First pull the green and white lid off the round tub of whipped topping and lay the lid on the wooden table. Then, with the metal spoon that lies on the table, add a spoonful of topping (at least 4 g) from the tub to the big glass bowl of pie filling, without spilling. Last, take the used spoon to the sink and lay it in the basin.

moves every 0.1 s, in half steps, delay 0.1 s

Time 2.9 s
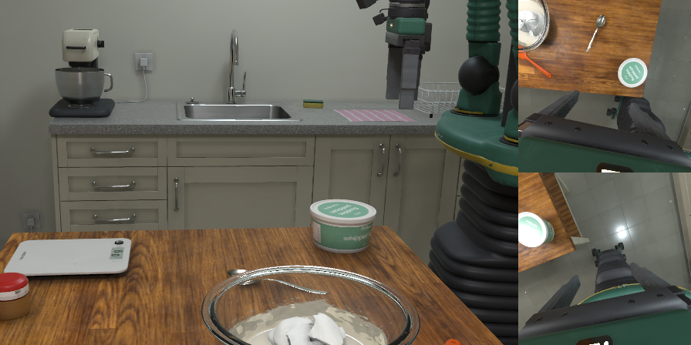C514 R592551649500600500500500600110e649464700 L565541549500600500500500600110e630469592

R502498503 L502496503
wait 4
R492516481497492507500 L506516508512492507460
R480536460493482512500 L507532514523486513460
R475546452495478513500e460506491 L509540513527482515460
R474546450494478516500e456508491 L509540513529482514460
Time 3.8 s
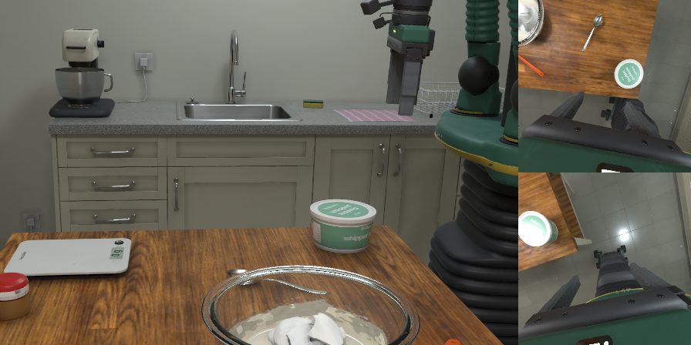C514 R590555645496600498494502600110e646465698 L566544550496600508496492600081e631469591

R472544451491480516500 L507538514529482514460
R476544451491478516500 L507536517527482515472
R477544452493478514500 L508536519527480515500
R476544451494480516500 L508536516528480517500
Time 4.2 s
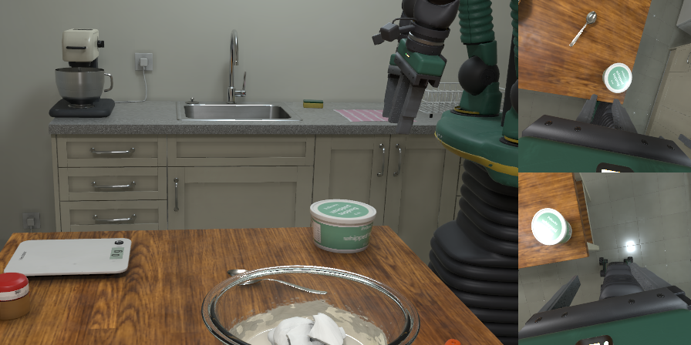C514 R584565634487599493479504598110e637467696 L567553552483595527485470594028e633470588

R474544450492480517500 L507536514530482516500
R475546449491478516500 L506536513529482514500
R476546451491478516500 L507536514527482515500
R475544452491478516500 L507536514527482515500
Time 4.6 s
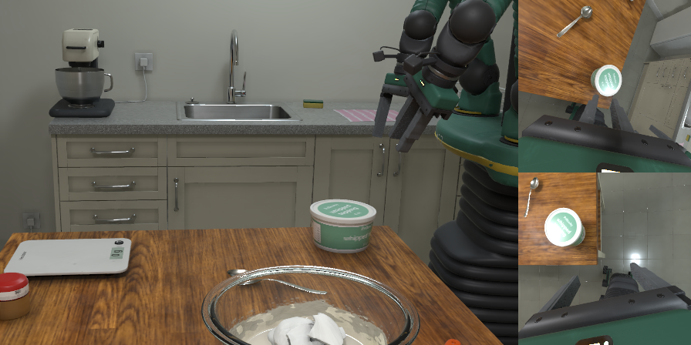C514 R578575623479597486464505593110e628470691 L568562555468585543476449583028e633471583

R475542452494478516500e459526472 L509534513527482515500
R475542452494478516500e453532474 L508534512529482514500
R476544451491478516500e452534475 L508534512529482514500
R476544451491480516500e453536474 L508534512527482515500
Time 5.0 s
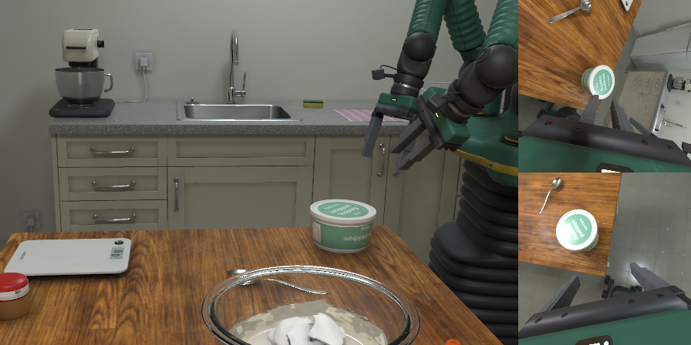C514 R573585613472593479449504586110e619476686 L569570558453570554473431567028e632474575

R476544451493480514500e457540471 L508532512527482515500
R476544451493478514500e458542470 L508534512527482515500
R479544454491478516500e460544474 L507534510527480515500
R479544459493482514500e462544475 L507532510529482514500
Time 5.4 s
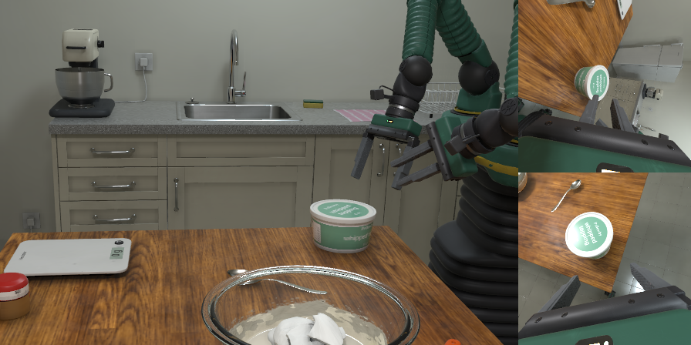C514 R567595602467589470436502577110e609484680 L570578560439552559474416547028e631481564

R483540471495488511500e469542475 L507532510529482514500
R485536478 L507532510527482515500
R489534483e478538481 L507534510526482514500
R490534485 L504534509525484512500
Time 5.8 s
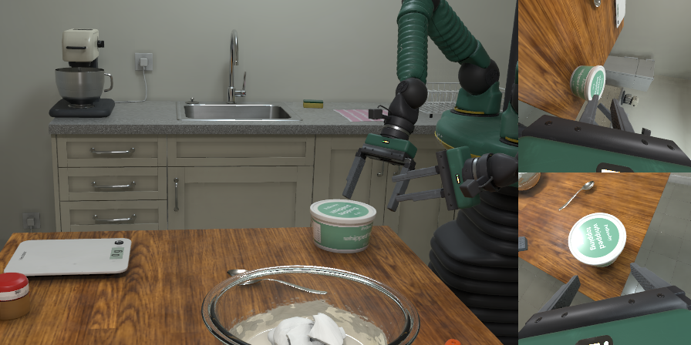C514 R563605595464586464429500571110e603492675 L571586561426532559479406525028e632492551

R488536489 L498542511516490509500
R489536491e477540487 L493550514
R489536491 L487554516
R490534492 L486552515
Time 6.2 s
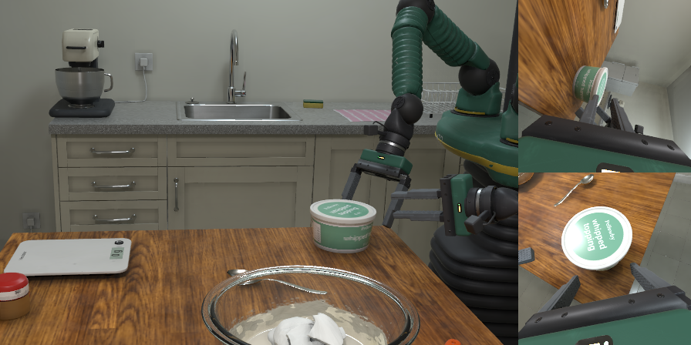C514 R560613592463586464429500571110e598500672 L570595563420520557483402512028e632505542

R495520496 L491530511
L499508506
R504496502
L504496502
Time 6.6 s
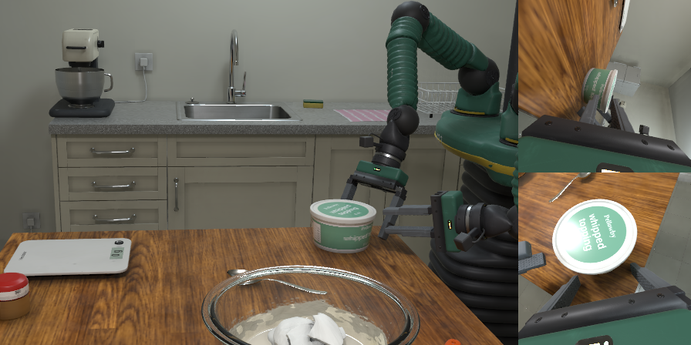C514 R559618590463586464429500571110e596505670 L568603565420521557483402512028e629511540

hold
hold
R502496503 L504496502
R502494503 L504494502
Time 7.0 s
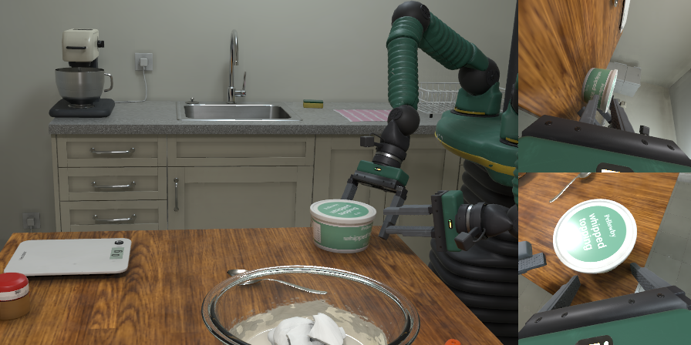C514 R559618590463586464429500571110e596505670 L568603565420521557483402512028e629511540

hold
hold
hold
R492502491 L499496503500500500496
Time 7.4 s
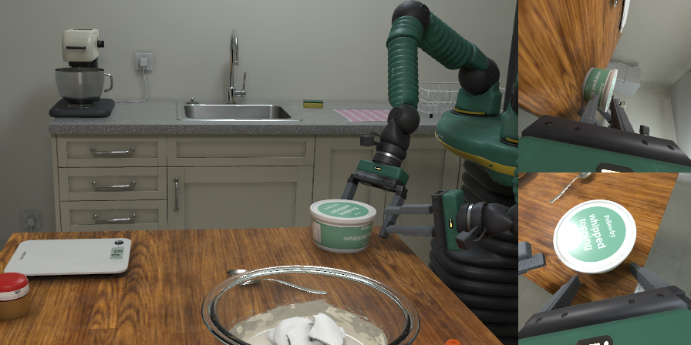C514 R559618591463586464429500571110e596505671 L568603565420521557483402512028e630511540

R482506481e482532495 L498496504
R478506479499502498500 L498498504
R479504483 L498498504
R484502487500500500500 L498498504
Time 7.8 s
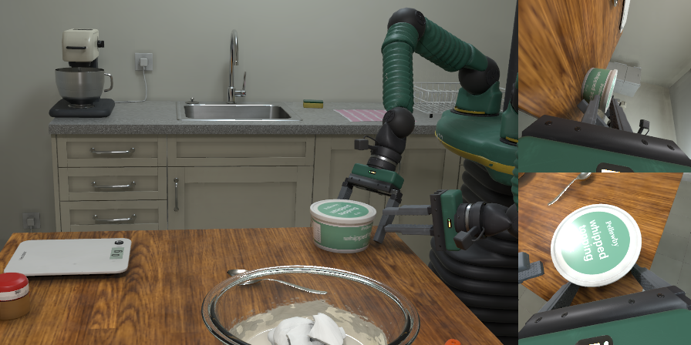C514 R555620587464586464430501571110e594509670 L567603565420521557483402512024e629511540

R490498490 L498496504
R496498493 L498496504
L496496505
L496498505
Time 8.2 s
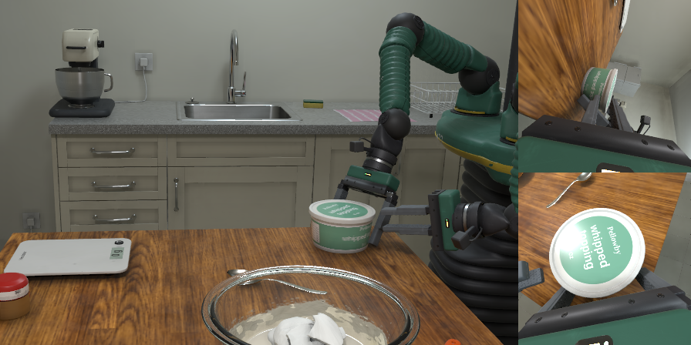C514 R553620585464586464430500571110e593512669 L566603566420521557483402512024e629511540

R501496502498500501477 L498498504
L498496504500498500500
L496496505
L496498505
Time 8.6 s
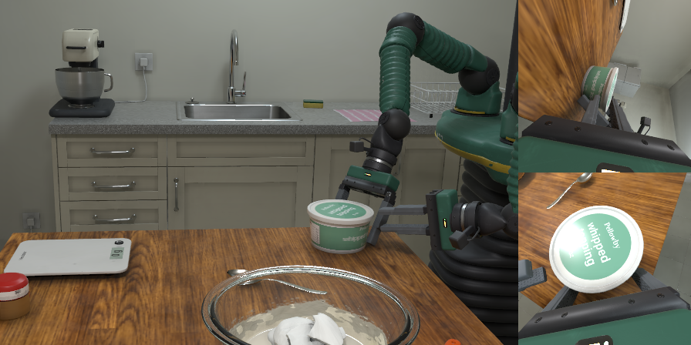C514 R553620584463586464430500571099e593512669 L565603566420521556483402512024e628511540

L498498504
L498496504
L498496504
hold
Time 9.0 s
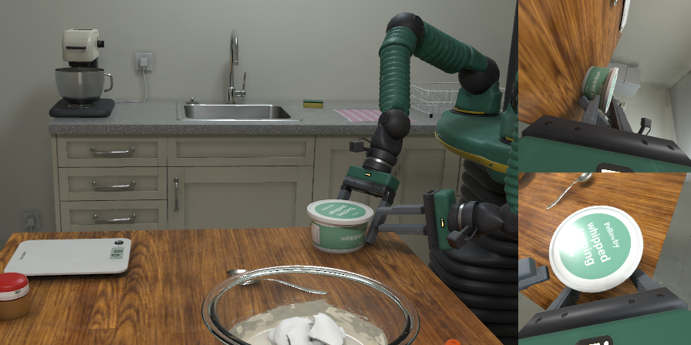C514 R553620584464586464430500571091e593512669 L564603567420521556483402512024e628511540

hold
hold
R504498502500500500492
hold
hold
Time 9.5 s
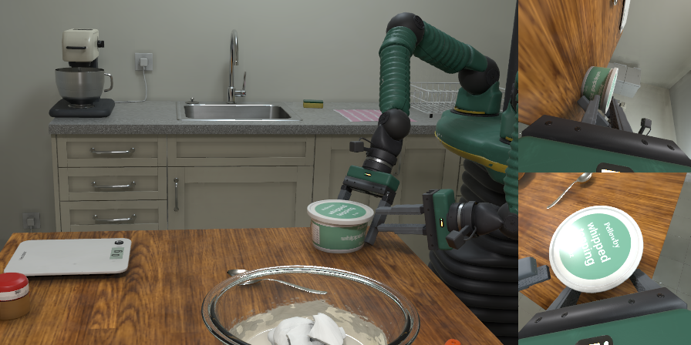C514 R553620584463586464430500571090e593512669 L564603567420521556483402512024e628511540

R502498503500500500504
hold
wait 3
L492498506
L482498510
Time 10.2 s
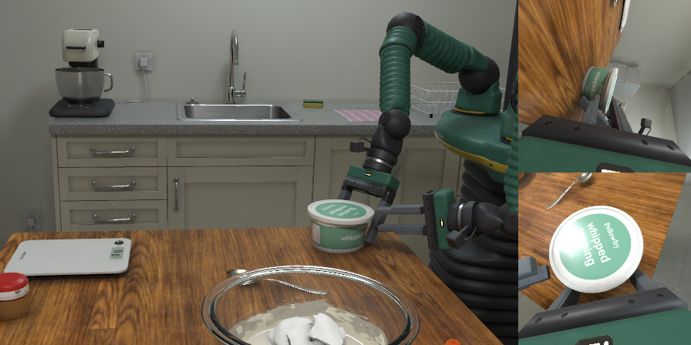C514 R553620584463586464430500571089e593512669 L564603567420521556483402512024e628511540

L477496513501502502500
L479496512
L488496508
hold
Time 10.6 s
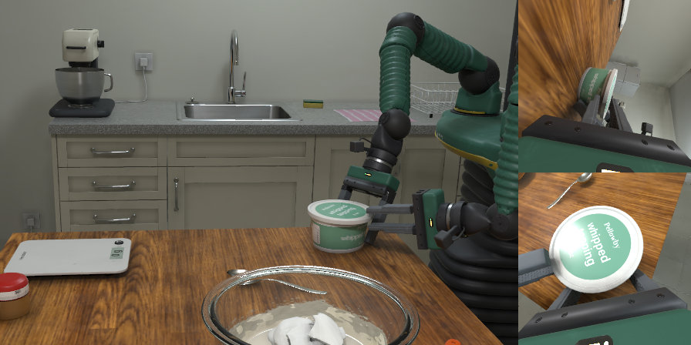C514 R553620585463586464430500571089e593512669 L559603569420520557484402511024e625512541

L501496502
L501496502500500500476
hold
hold
hold
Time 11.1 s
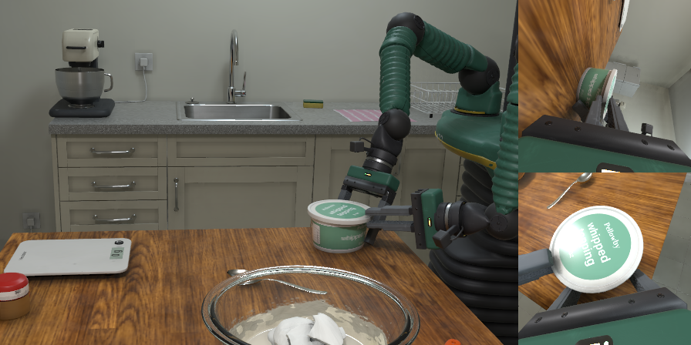C514 R553620585463586464430500571089e593512669 L559603569420520557483402511011e625512541

hold
hold
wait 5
L501492502
L501488502
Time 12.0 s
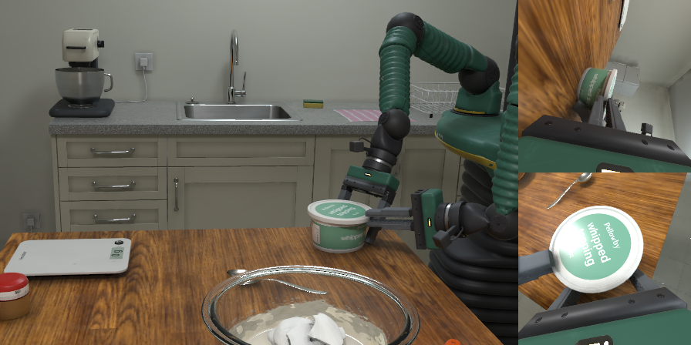C514 R553620585464586464430501571089e593512669 L559603569420520557484402511009e625512541

R501498502 L503484501
L504484502
L504484502
L506478501503500505500
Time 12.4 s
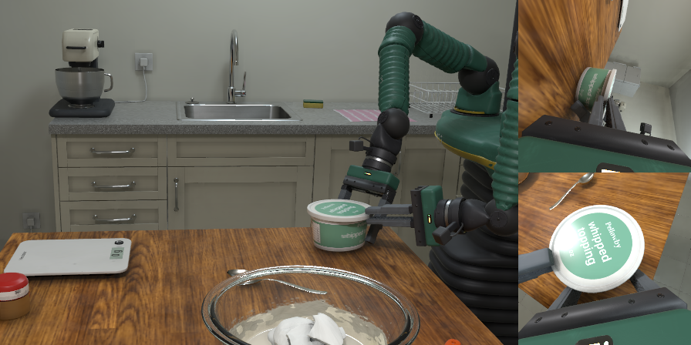C514 R553619584465585462429502571089e593512669 L559601569420521557483402512009e625511542

L507468500512500514500
L509470499513498515500
hold
hold
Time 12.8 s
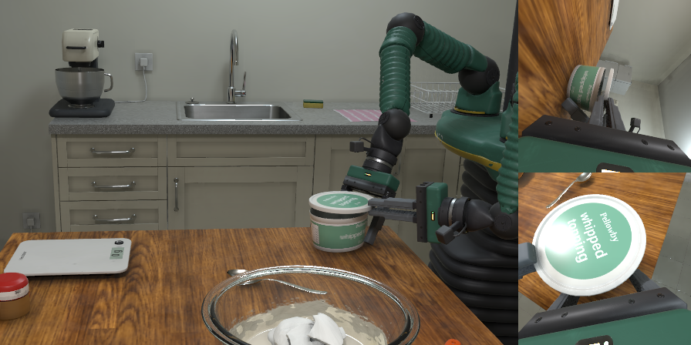C514 R553620585463586464430500571088e593512669 L560597568419511557491401506009e628512540

hold
hold
R501496502500500500522 L512494475
L521492449
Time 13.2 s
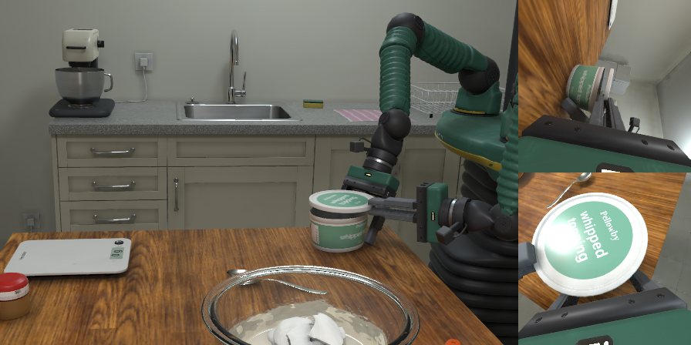C514 R553620585464586464430500571088e593512669 L560596568419510557491401506008e628513540

L528492438499502498500
R507494503 L529492439
R518482517 L527492440497500499500
R530466530 L527494440496498498500
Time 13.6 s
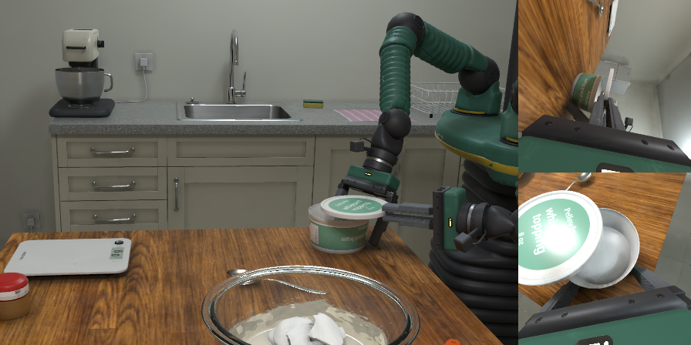C514 R553620585464586464430500571110e593512669 L565596554419512558490401507008e631513538

R535452537 L527494440495500496500e508504497
R534442535 L527494440496500493500
R525422526500500500500 L526494442494500492500
R516402520 L527496440494498492500
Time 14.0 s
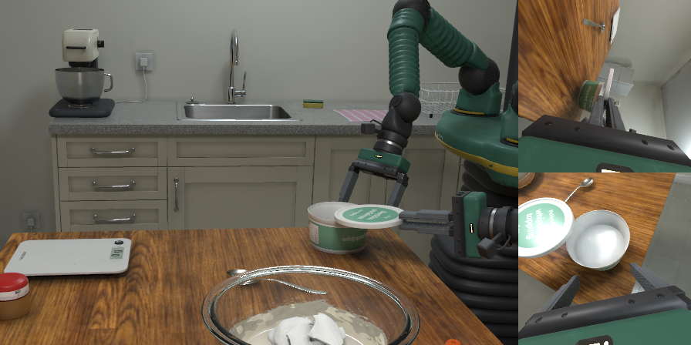C514 R560609591463586464430500571110e597501674 L571595541420517558486401510008e634513537

R512402535502500499500e523444555 L525506444492498491500
R512414557502502496500e522448565 L522518451492500491500
R510442583504506495500e523452566 L513534469496500493500
R511466601506508494500 L505550489497498495500
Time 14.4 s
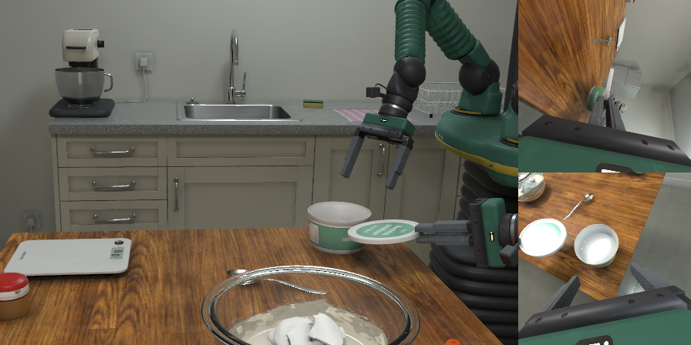C514 R562590600464586464431501572110e603488685 L575598530421525557480403515008e636515536

R510482611504508492500 L501558502497498495500
R511486613504508492500 L499554503494498494500
R510488614506508494500 L502542503
R509486613506506494500e535476566 L502528503499500498510
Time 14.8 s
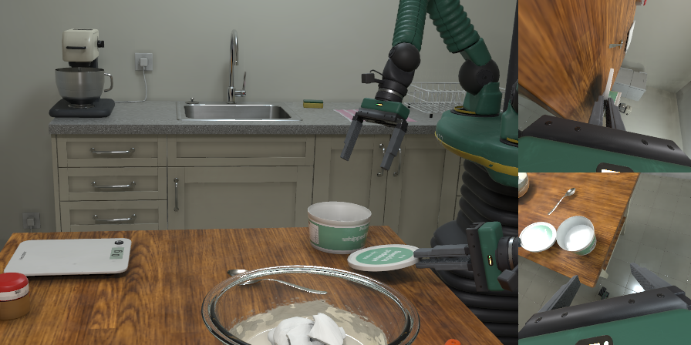C514 R564587623466589469435501576110e611478699 L575610529422529556477404517008e635524534

R510486611504506492500e534480569 L503512501500500500507
R511488613506508491500e538484566 L501504502499500498500
R510488614506508494500e541486564 L501508502492498491500
R510486614506508494500 L504516502488498486500
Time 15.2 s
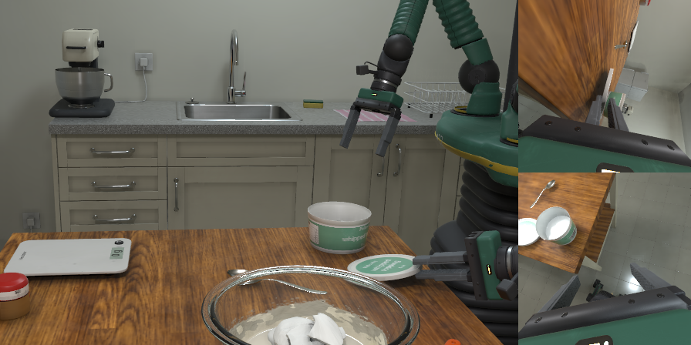C514 R566584646468591474439502579110e620472712 L575614529422530556476405517015e635527533

R510486614504508492500 L511508495492500488500
R511486613504508492500 L523496487
R510486611504508492500e542510576 L528476484498500497500
R513486612506508494500e543516577 L528458484497500495500
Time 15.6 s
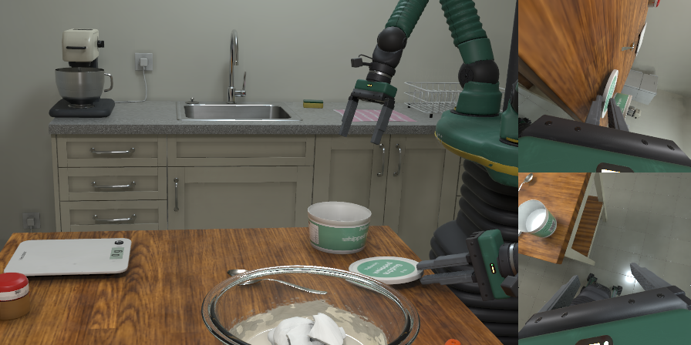C514 R567582669471593478444502583110e630471727 L578615527424538554469407522015e634524534

R511486613506508494500e546520575 L520438491496500493500
R511486613504508492500e549522568 L512428499493502493518
R510486614504506492500e549524561 L498436516488508493500
R510486614506506494500e551524555 L487452528483516492500
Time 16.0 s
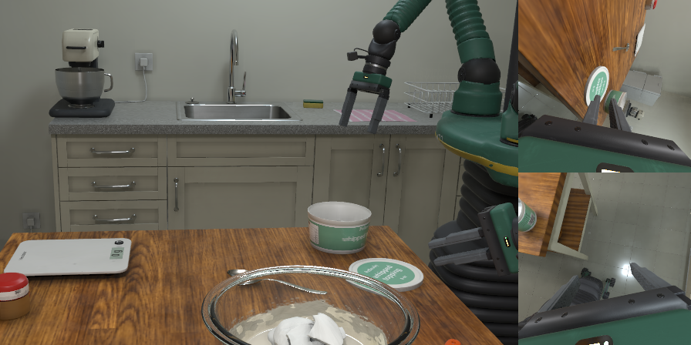C514 R570579692474595482448502586110e641475743 L582603525427544552465410526028e635513537

R511486613506508494500 L478470539477522491500
R510486611506508494500 L472482548474524491500
R510486611506508494500 L470486552474524491500
R511486613506508494500 L470486552474524491500
